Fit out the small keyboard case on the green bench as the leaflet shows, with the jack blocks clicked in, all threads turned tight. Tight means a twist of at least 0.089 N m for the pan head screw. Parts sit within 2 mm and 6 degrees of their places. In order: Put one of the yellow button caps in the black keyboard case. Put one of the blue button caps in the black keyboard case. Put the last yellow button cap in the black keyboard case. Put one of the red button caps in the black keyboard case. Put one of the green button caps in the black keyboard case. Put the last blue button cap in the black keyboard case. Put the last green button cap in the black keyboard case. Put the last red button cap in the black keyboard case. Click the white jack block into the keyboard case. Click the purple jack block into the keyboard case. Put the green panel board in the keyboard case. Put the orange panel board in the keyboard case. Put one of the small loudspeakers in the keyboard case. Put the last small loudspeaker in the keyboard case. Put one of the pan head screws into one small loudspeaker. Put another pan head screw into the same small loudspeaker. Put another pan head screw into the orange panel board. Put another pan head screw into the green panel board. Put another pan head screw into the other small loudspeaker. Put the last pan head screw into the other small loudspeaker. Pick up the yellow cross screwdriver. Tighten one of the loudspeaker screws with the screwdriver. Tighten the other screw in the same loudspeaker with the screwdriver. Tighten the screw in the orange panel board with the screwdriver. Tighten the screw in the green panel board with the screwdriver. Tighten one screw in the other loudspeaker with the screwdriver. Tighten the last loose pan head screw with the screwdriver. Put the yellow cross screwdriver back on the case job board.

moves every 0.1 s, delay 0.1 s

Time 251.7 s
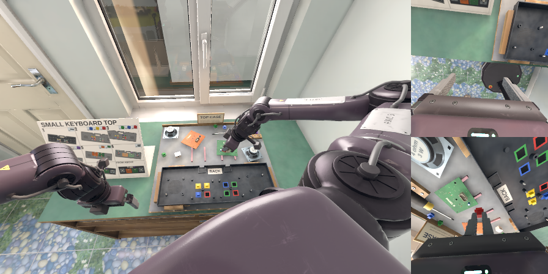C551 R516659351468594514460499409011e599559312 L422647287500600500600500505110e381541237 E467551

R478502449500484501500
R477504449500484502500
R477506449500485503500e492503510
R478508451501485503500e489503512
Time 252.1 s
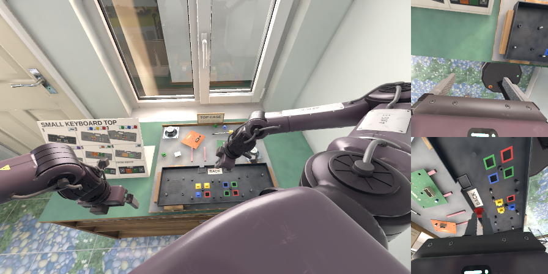C551 R506661328463593505483499402011e597560314 L422647287500600500600500505110e381541237 E467551

R480510456501486502500
R484513460500488502500
R487514470500491502500
R491515478501493502500
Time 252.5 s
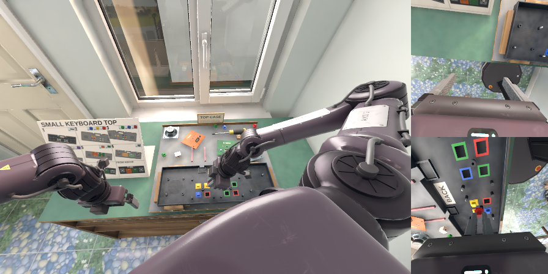C551 R499666312460592499501500400011e591563319 L422647287500600500600500505110e381541237 E467551

R495513487
R498509494
R500505498500500500500
hold
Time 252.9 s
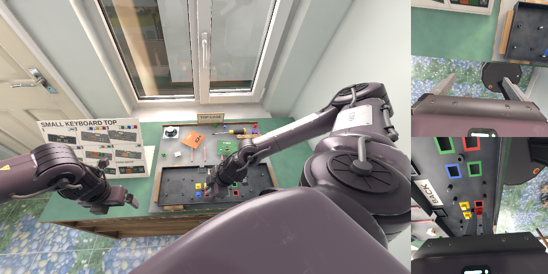C551 R498671309459591499504500400011e589565321 L422647287500600500600500505110e381541237 E467551

hold
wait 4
R500503499500499500500
R500507499
R500509499
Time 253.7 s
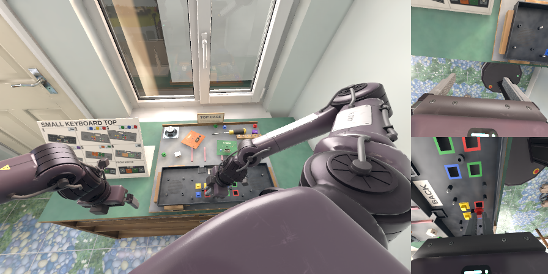C551 R498672309459591498505500400011e588566322 L422647287500600500600500505110e381541237 E467551

R501510499
R500508499
R500506499
R500505499
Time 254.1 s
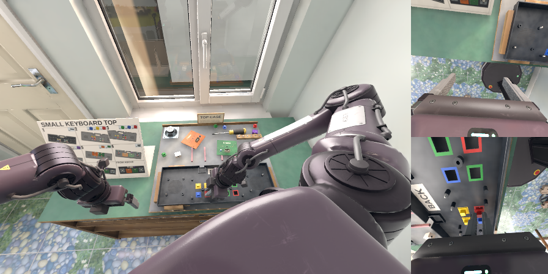C551 R498676309459591498505500400011e586568323 L422647287500600500600500505110e381541237 E467551

R500503499
R500501499
hold
hold
R500500499500500500513
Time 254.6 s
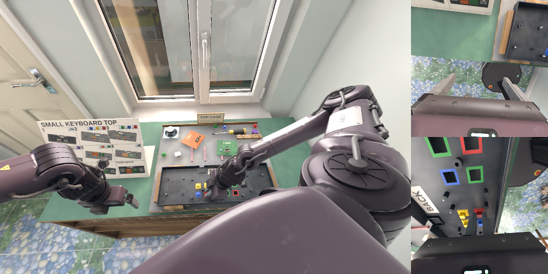C551 R498677309459591498505500400011e586568323 L422647287500600500600500505110e381541237 E467551

hold
hold
hold
hold
hold
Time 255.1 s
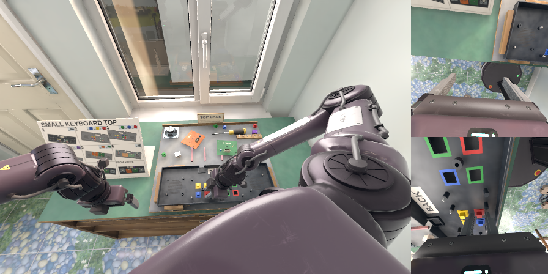C551 R498678309459591498505500400024e586568323 L422647287500600500600500505110e381541237 E467551

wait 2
R500493499
R499486500500499500500
R492484506500498500500
R484486513500496499500
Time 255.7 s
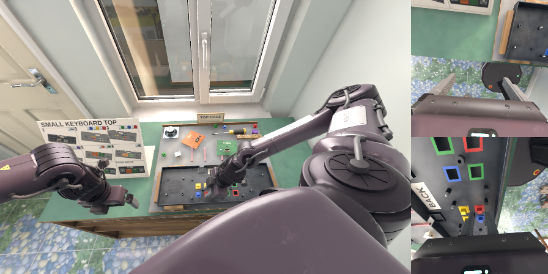C551 R496673310459591497507500400024e587566323 L422647287500600500600500505110e381541237 E467551

R474488522500494499500e476497518
R467490529500492499500e467497522
R463492533500491499500e462498522
R461494534501490500500e460498520
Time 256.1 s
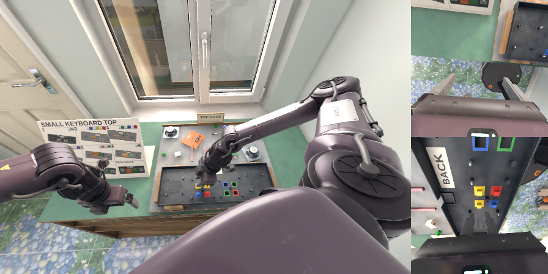C551 R483669322461592492518500402024e574565331 L422647287500600500600500505110e381541237 E467551

R461495533501490500500
R462496533500490500500
R462497534500491500500
R462499534500491500500
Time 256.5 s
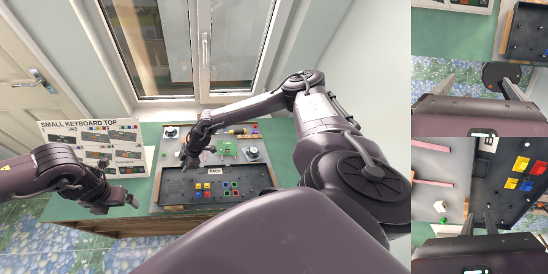C551 R466668338462592487532500405024e557566337 L422647287500600500600500505110e381541237 E467551

R462500534500491500500
R463500533501491500500e447501503
R466501531501491501500e448501499
R470503528500492501500
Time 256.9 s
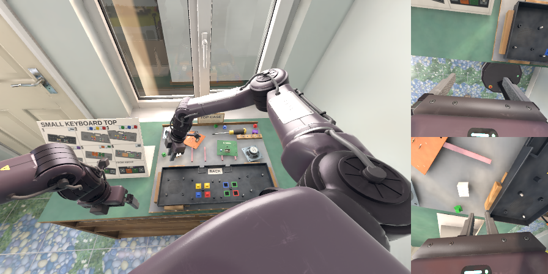C551 R450668352464592481546500411024e535566338 L422647287500600500600500505110e381541237 E467551

R475504522500494501500
R481504517501496500500
R489504511501498500500
R494504506501499501500
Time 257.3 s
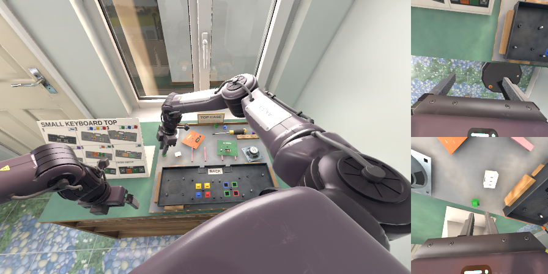C551 R441670360465591478552499415024e520569335 L423647287500600500600500505110e381541237 E467551

hold
R501500500500500500500
hold
hold
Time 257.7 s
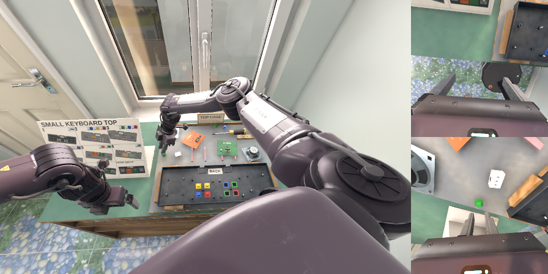C551 R440671361465591478553500415024e518570334 L422647287500600500600500505110e381541237 E467551

hold
hold
hold
R502499499
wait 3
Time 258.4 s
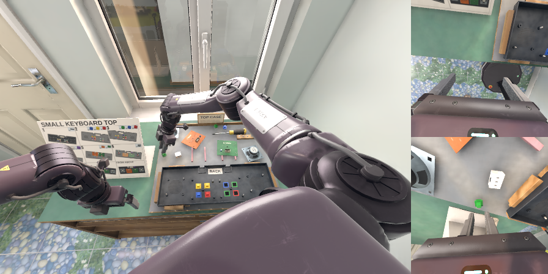C551 R441671361465591478553500415024e519570334 L422647287500600500600500505110e381541237 E467551

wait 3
R502503499
R502508499
R502512499501500500500
R502513499
R502511499
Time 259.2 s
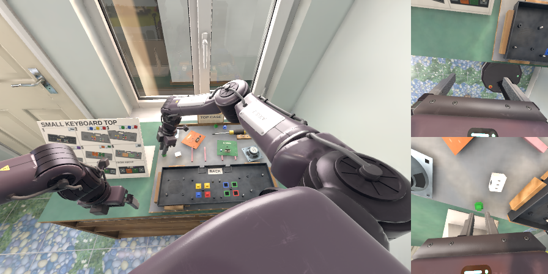C551 R441676362465591479553500415024e517573333 L422647287500600500600500505110e381541237 E467551

R501509499
R501506498
R501504498
hold
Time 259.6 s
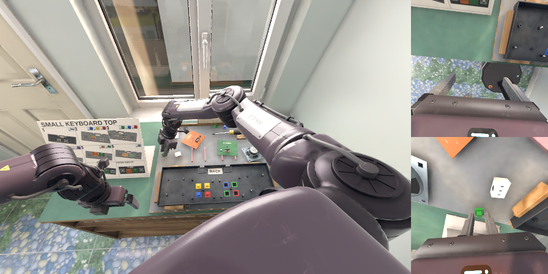C551 R441680362465591479552500415024e516575332 L422647287500600500600500505110e381541237 E467551

hold
R501499499500500500485
hold
hold
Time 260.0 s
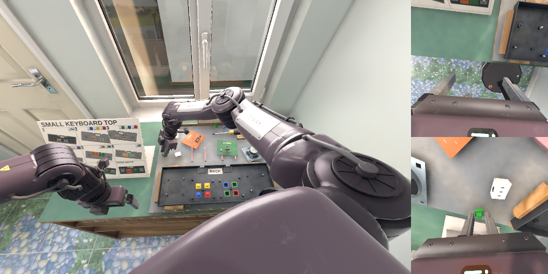C551 R441680362465591479553500415024e515576332 L422647287500600500600500505110e381541237 E467551

hold
hold
hold
R502498499500500500496
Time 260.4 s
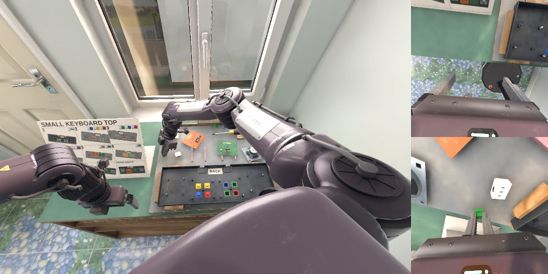C551 R441680362465591479553500415011e515576332 L422647287500600500600500505110e381541237 E467551

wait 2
R501499498
hold
R501498498
R503492498501499500500
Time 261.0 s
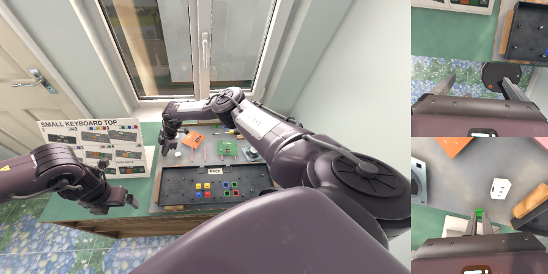C551 R441680361465591479553500415011e515575332 L422647287500600500600500505110e381541237 E467551

R506485496502496500500
R516478489506487499500
R527475481509477497500
R537477476512468496500e521462510
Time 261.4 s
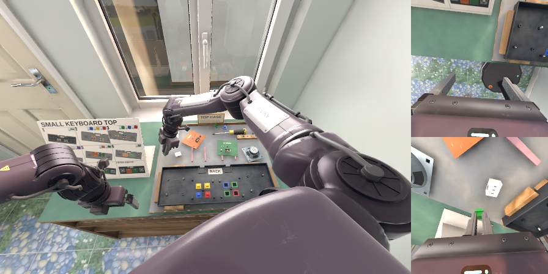C551 R446673358469593481564505423011e521570335 L423647286500600500600500505110e381541236 E467551

R543482472513462496500e521466508
R545487470511459495500e519475504
R546490469510457493500e517484503
R546493469508456492500e515491502
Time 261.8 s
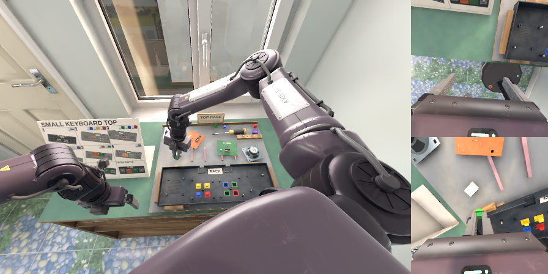C551 R467665345488598486598509481011e535553339 L422647287500600500600500505110e381541237 E467551

R546494470506456492500e513491501
R547496469504455492500e511495500
R547498469502456491500e508498500
R546499470500456491500e506500500
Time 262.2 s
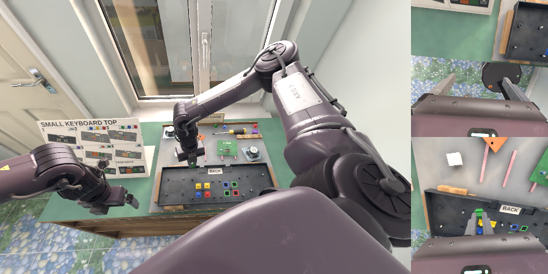C551 R487664332508599492588497546011e541551339 L422647287500600500600500505110e381541237 E467551

R546501470498456490500e503505500
R546503469496457489500e500510500
R545505470494458488500
R541507473492462489500
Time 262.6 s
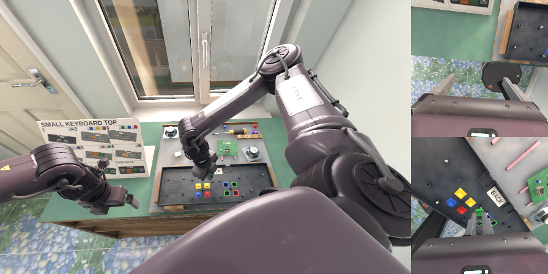C551 R507665319527596498540490591011e542553339 L422647287500600500600500505110e381541237 E467551

R535508476492467490500
R529510481493474492500
R522511486495481494500
R512511491497489496500
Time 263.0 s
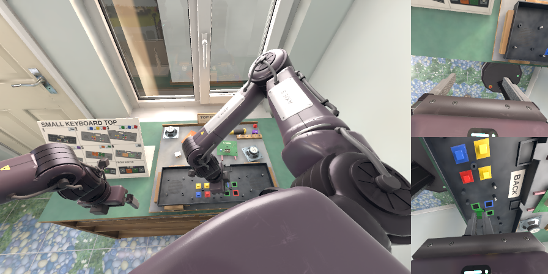C551 R520670311539592502499498600011e537556340 L422647287500600500600500505110e381541237 E467551

R505509495498496498500
R502505498499499500500
hold
hold
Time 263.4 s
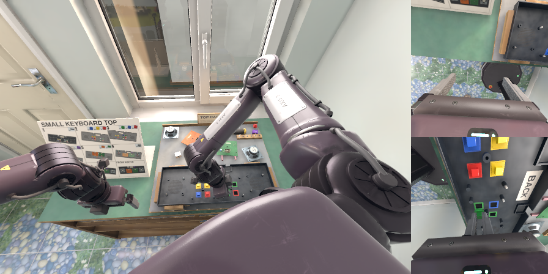C551 R521672310540591502495500600011e536558339 L422647287500600500600500505110e381541237 E467551

hold
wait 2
R499499500
hold
hold
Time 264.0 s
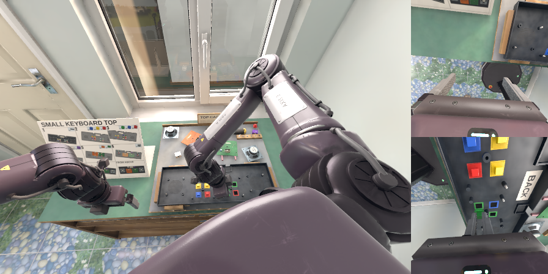C551 R521672310540592502495500600011e536558339 L422647287500600500600500505110e381541237 E467551

hold
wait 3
R500504499
R500508498
R500509498
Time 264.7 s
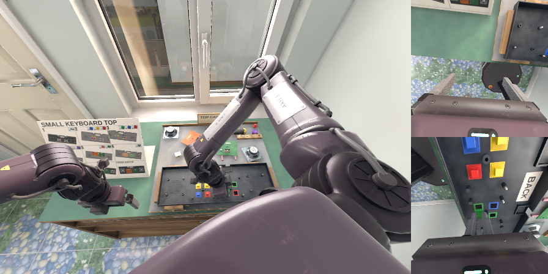C551 R521674310540591502495500600011e535559339 L422647287500600500600500505110e381541237 E467551

R500509499501500500500
R500508499
R500506499
R500504500500500500500
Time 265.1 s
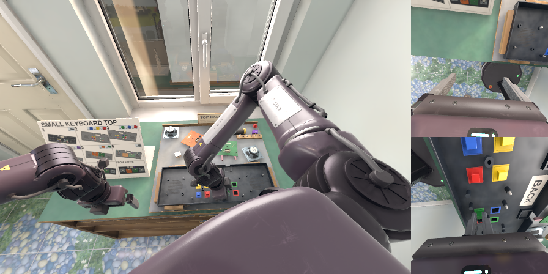C551 R521678310541591503495499600011e534562339 L422647287500600500600500505110e381541237 E467551

R500503500
R500502499e503505500
Re502504500
hold
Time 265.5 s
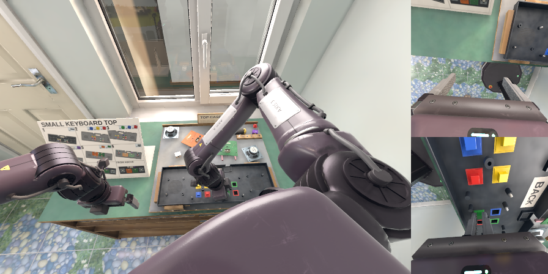C551 R521678310541591503495500600011e534563339 L422647287500600500600500505110e381541237 E467551

hold
R500501499500500500513
hold
hold
hold
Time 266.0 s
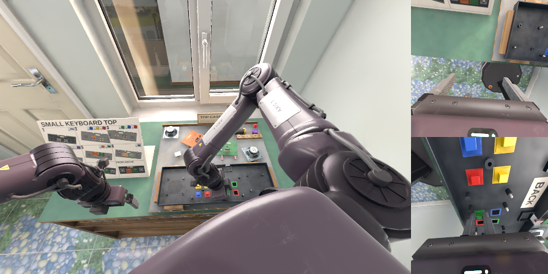C551 R520678310541591502495500600024e534563339 L422647287500600500600500505110e381541237 E467551

hold
R501499499
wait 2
R500492500
R500485500
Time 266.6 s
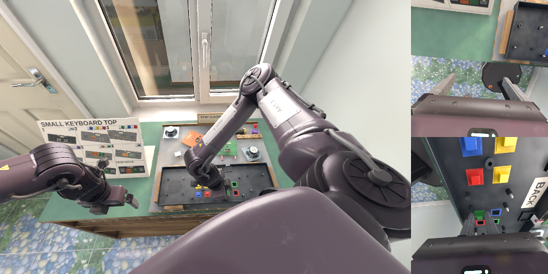C551 R521677310541591502495500600024e534562339 L422646287500600500600500505110e381541237 E467551

R501482503501502501500
R501483509503505501500
R502487523507510503500
R502491537511516505500
